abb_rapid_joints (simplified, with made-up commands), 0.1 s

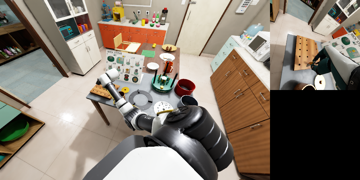R joints 31 1 83 -1 -76 2, 604 -242 135, 1 0 -100, 100 -5 1, 0, tips 15 36 124, 16 57 125, 7 44 66, -10 40 59, -21 40 53. Torso joints 413. Base. Head -41 49. Camera 54 -55 713, 49 -43 -76, -66 -75 0
MoveAbsJ [31.1,1.0,82.5,-0.7,-75.7,2.3], v10, fine, tool0;
g_MoveTo 0.0;
Set_thumb [15.0,35.5,123.6];
Set_index [16.2,57.3,125.1];
Set_middle [6.5,43.6,66.2];
Set_ring [-9.6,39.8,58.6];
Set_little [-21.2,39.6,53.3];
Set_torso [413.4];
Set_base [0.0,0.0,0.0];
Set_head [-41.4,48.7];

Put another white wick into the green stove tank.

MoveAbsJ [31.1,5.7,83.9,-0.2,-77.5,8.3], v300, fine, tool0;
g_MoveTo 0.2;
Set_thumb [16.0,38.6,122.6];
Set_index [16.2,54.2,124.1];
Set_middle [6.5,44.6,65.2];
Set_ring [-9.6,41.8,58.6];
Set_little [-21.0,40.3,52.3];
Set_base [-0.1,-0.1,0.0];
